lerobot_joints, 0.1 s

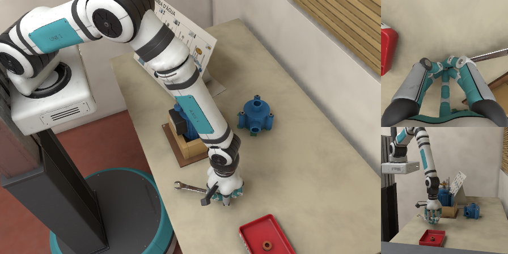R joints 44 56 100 1 23 -114, 433 -356 32, 1 0 -100, 36 93 0, 8, tips 0 -10 144, 13 -9 145, 7 12 145, -5 11 144, -11 -2 144. Torso joints 749. Base. Camera 230 -786 973, 17 60 -78, 93 -37 -8
{"j1.pos": 43.8, "j2.pos": 56.3, "j3.pos": 100.2, "j4.pos": 0.8, "j5.pos": 23.0, "j6.pos": -113.6, "grip.pos": 5, "thumb_x.pos": 0.0, "thumb_y.pos": -10.2, "thumb_z.pos": 143.6, "index_x.pos": 13.2, "index_y.pos": -9.4, "index_z.pos": 145.2, "middle_x.pos": 7.4, "middle_y.pos": 12.5, "middle_z.pos": 144.7, "ring_x.pos": -4.6, "ring_y.pos": 10.7, "ring_z.pos": 144.2, "little_x.pos": -11.4, "little_y.pos": -2.5, "little_z.pos": 144.0, "t1.pos": 749.4, "forward.pos": 0.0, "left.pos": 0.0, "turn_left.pos": 0.0}

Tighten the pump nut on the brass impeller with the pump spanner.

{"j1.pos": 43.8, "j2.pos": 54.0, "j3.pos": 101.2, "j4.pos": 0.7, "j5.pos": 24.6, "j6.pos": -113.6, "grip.pos": 3, "thumb_x.pos": 0.0, "thumb_y.pos": 5.1, "thumb_z.pos": 133.4, "index_x.pos": -11.7, "index_y.pos": 3.7, "index_z.pos": 125.3, "middle_x.pos": -7.3, "middle_y.pos": -9.4, "middle_z.pos": 125.8, "ring_x.pos": 8.5, "ring_y.pos": -12.0, "ring_z.pos": 125.1, "little_x.pos": 12.6, "little_y.pos": 3.7, "little_z.pos": 125.8, "t1.pos": 749.5, "forward.pos": 0.0, "left.pos": 0.0, "turn_left.pos": 0.0}
